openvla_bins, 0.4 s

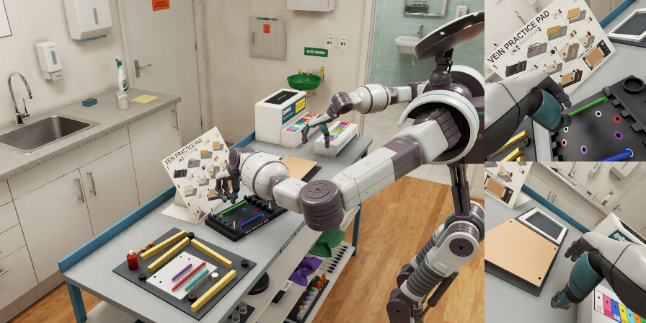R 376 -97 2199, 3 90 44, -85 -21 49, 100, tips 22 -2 153, 30 119 155, 6 119 154. L -52 151 1782, 7 90 43, 72 25 -65, 16, tips 21 -40 153, 34 -76 155, 9 -76 154. Base. Camera 1023, -3 -90 -44

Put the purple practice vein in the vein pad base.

128 128 128 128 128 128 215 128 128 128 128 128 128 128 128 128 99 154 67 127 121 127 34 128 128 128 128 128 128 128 128 128 128 128 128
